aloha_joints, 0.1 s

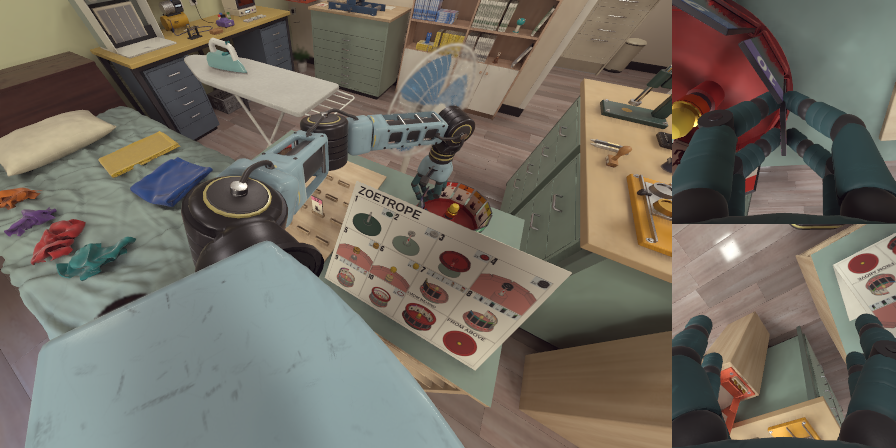R joints 128 55 -106 110 -65 97 144, 418 -215 355, 0 0 -100, 0 100 0, 112, tips 19 -66 131, 19 66 131, -19 66 131, -19 -66 131. L joints 71 45 -73 66 -103 87 130, 575 331 118, 1 -2 -100, -35 94 -2, 0, tips 18 6 131, 19 -8 131, -19 -7 131, -19 7 130. Torso joints 753. Base. Head 59 54. Camera 92 63 624, 30 50 -81, 85 -52 0
[1.236, 0.783, -1.268, 1.153, -1.799, 1.513, 2.264, 0.00, 0.018, 0.006, 0.131, 0.019, -0.008, 0.131, -0.019, -0.007, 0.131, -0.019, 0.007, 0.130, 2.235, 0.952, -1.852, 1.922, -1.127, 1.697, 2.514, 1.00, 0.019, -0.066, 0.131, 0.019, 0.066, 0.131, -0.019, 0.066, 0.131, -0.019, -0.066, 0.131, 0.753, 0.000, 0.000, 0.000, 1.023, 0.942]

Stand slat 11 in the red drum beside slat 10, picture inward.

[1.216, 0.842, -1.274, 1.282, -1.786, 1.511, 2.552, 0.00, 0.018, -0.010, 0.123, 0.019, 0.019, 0.116, -0.019, 0.018, 0.115, -0.019, -0.016, 0.117, 2.235, 0.951, -1.852, 1.921, -1.128, 1.697, 2.514, 1.00, 0.019, -0.066, 0.131, 0.019, 0.066, 0.131, -0.019, 0.066, 0.131, -0.019, -0.066, 0.131, 0.753, 0.000, 0.000, 0.000, 1.021, 0.941]
